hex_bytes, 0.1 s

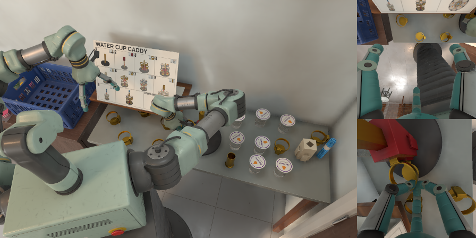R -57 985 637, 28 95 13, -86 31 -41, 0, tips 0 -9 147, 5 3 145, -4 3 145. L -371 689 628, 0 100 0, 98 0 22, 142, tips 0 82 147, 71 -41 147, -71 -41 147. Base. Camera 1859, -6 82 57, 100 7 0

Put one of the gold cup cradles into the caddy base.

80080A81F800800800FC6800800800800800800800800800800800800800800800000800800800800800800800800800800800800
